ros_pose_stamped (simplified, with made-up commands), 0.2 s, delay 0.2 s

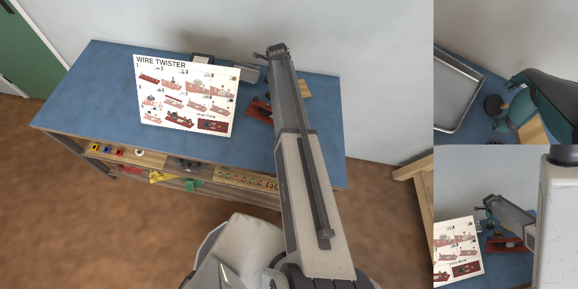R 818 429 897, 0 0 -100, 99 10 0, 65, tips 15 7 122, 24 88 123, 7 88 123, -8 31 78, -18 32 70. Base. Head 34 63. Camera 6 208 1663, 37 26 -89, 57 -82 0
pose: {position: {x: 0.8175, y: 0.4292, z: 0.8968}, orientation: {x: 0.669, y: 0.743, z: -0.002, w: 0.001}}
gripper: {position: 0.0655}
thumb: {thumb_x: 0.0148, thumb_y: 0.0073, thumb_z: 0.1218}
index: {index_x: 0.0238, index_y: 0.0880, index_z: 0.1229}
middle: {middle_x: 0.0067, middle_y: 0.0875, middle_z: 0.1227}
ring: {ring_x: -0.0082, ring_y: 0.0314, ring_z: 0.0778}
little: {little_x: -0.0184, little_y: 0.0320, little_z: 0.0703}
base: {forward: 0.0000, left: 0.0000, turn_left: 0.000}
head: {pan: 0.602, tilt: 1.100}

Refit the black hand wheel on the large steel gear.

pose: {position: {x: 0.8197, y: 0.4290, z: 0.8799}, orientation: {x: 0.670, y: 0.743, z: -0.001, w: 0.000}}
gripper: {position: 0.0656}
thumb: {thumb_x: 0.0148, thumb_y: 0.0071, thumb_z: 0.1218}
index: {index_x: 0.0235, index_y: 0.0877, index_z: 0.1228}
middle: {middle_x: 0.0067, middle_y: 0.0877, middle_z: 0.1227}
ring: {ring_x: -0.0082, ring_y: 0.0313, ring_z: 0.0775}
little: {little_x: -0.0182, little_y: 0.0321, little_z: 0.0699}
base: {forward: 0.0000, left: 0.0002, turn_left: 0.000}
